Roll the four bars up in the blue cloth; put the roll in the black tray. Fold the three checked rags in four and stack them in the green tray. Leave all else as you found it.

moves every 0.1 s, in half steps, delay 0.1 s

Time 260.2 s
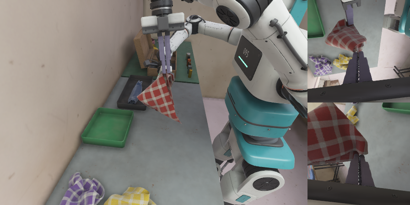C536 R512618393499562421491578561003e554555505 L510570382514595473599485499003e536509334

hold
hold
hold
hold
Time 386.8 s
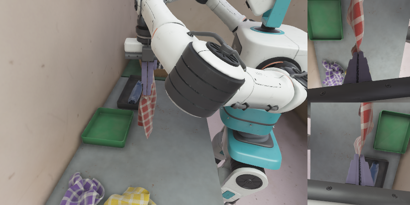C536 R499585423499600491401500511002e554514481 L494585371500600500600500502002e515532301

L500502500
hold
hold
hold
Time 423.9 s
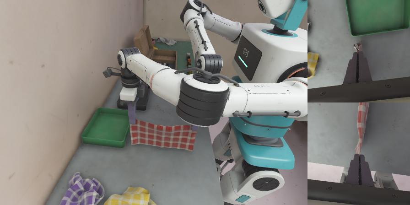C536 R541624371500600500511500599003e537532442 L480624378500600500511500599003e521550315

hold
hold
hold
hold
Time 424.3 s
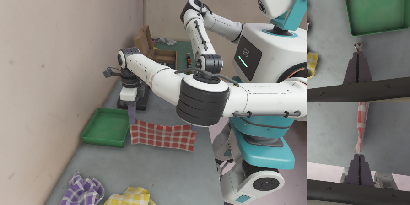C536 R541624371500600500511500599003e537532442 L480624378500600500511500599003e521550315

hold
hold
hold
hold
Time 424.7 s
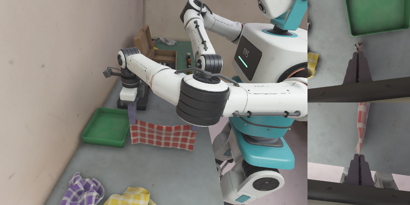C536 R541624371500600500511500599003e537532442 L480624378500600500511500599003e521550315

hold
hold
R500504500 L500504500
R498526496 L498526496
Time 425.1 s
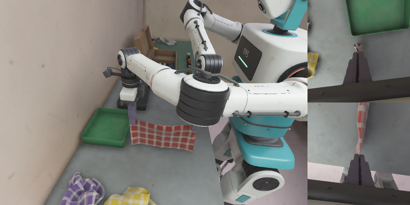C536 R541624371500600500511500599003e537532442 L480624378500600500511500599003e521550315

R499548492e496518483 L499548494
R500550502496500502500 L500552502496500502500
R502540516492500501500 L502540516494500503500
R503532530490502501500 L505532531492500503500
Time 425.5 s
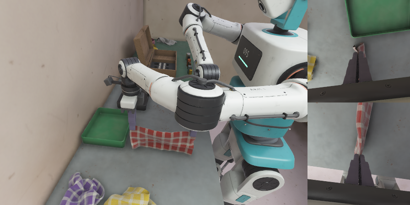C536 R541633371500600499511501599003e537535440 L480633378500600499511501599003e521553316

R502530536490502501500 L504530537490500501500
R504532537492500501500 L504532537490500501500
R504536537492500501500 L504536537492500501500
R504538537492500501500 L504538537494500501500
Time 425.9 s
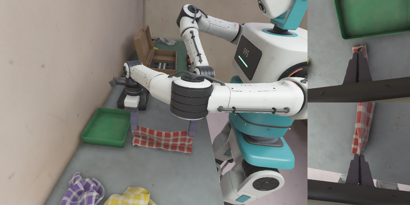C536 R542640379499600492511508599003e535538450 L481640385499600491511509599003e519557326

R504538537494500501500 L504538537494500501500
R504538537494500501500e500510532 L504538537494500501500
R504538535494500499500 L504536535494500501500
R504532533494500499500 L502532532494500503500
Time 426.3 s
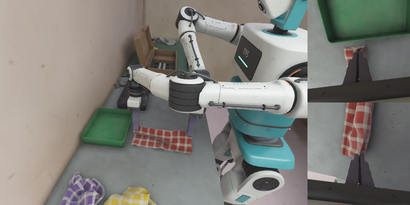C536 R543648386498599486511514598003e535541458 L482648393499599486511514598003e519562338

R505528531494500501500 L503528530494500503500
R505526529494500501500 L503526528494500501500
R503524528494500501500 L503524528492500501500
R501520528492500501500 L503522527492500501500
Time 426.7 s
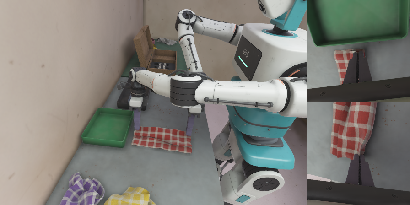C536 R544654393498598481511519598003e535544465 L483654400498598481510519598003e521566349

R501516524492500501500 L503518525494500501500
R504514519494500499500 L502512518494502501500
R501510512 L500508514
hold
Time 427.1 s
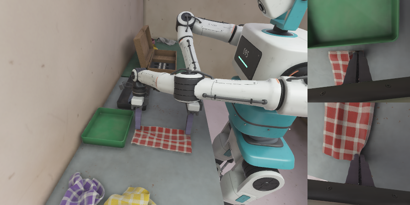C536 R544658398498597476511524597003e536548473 L483658405497597476511524596003e525570360

R500500502
hold
R500500500
hold
R502498504 L501498506502500500500
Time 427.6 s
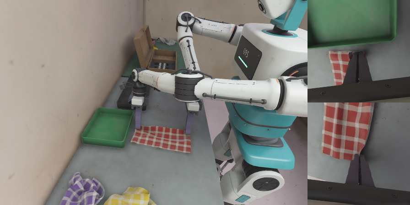C536 R544658398498597476511524597003e537548474 L483658405497597476511524596003e526571362

R503496510 L503496510506500499500
R504494517e506492517 L506496519510500497500
R506494519e506490517 L508494523514500498500
R506494521e508496521 L507494525514500500500
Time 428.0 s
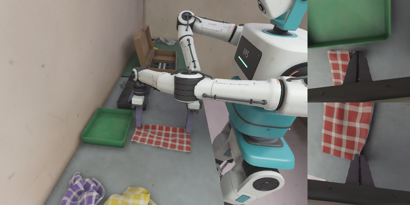C536 R545657401498597476511524597003e537547476 L484657408498598482511518598003e525570361

R506496521e509504527 L505496525514498500500
R504502519e509514527 L505502525512500497500
R502506516e509518527 L502506520510500497500
R503506512e506512517 L502508516508500499500
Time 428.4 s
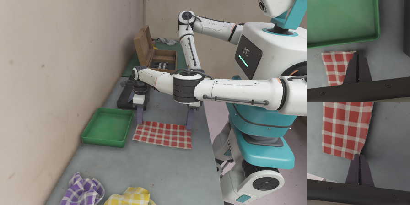C536 R546657405498597476511524597003e539548481 L485656413499600491511509599003e524569358

R501506508e503506508 L501506512
Re502504504 L499504506504500500500
hold
L500500500
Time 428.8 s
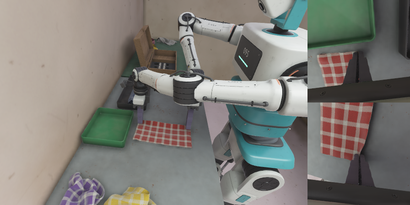C536 R546658407498597476511524597003e540550484 L485658415499600495511505599003e524571358

hold
hold
hold
R500500502498500502510 L500500502498500500510
R501498506498500502517e507506513 L499498506500500500517
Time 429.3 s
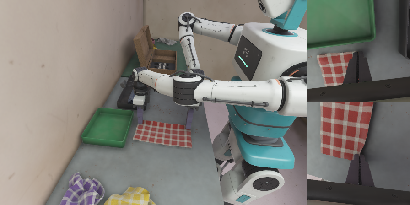C536 R546658407498597476511524597003e540550484 L485658415499600495511505599003e524571357

R503496510500500500500e508506519 L501496510500500500500
R501492510e507498511 L501492510
R501484512508500499500 L502484514502500498500
R502474514514500498500 L502474516506500499500
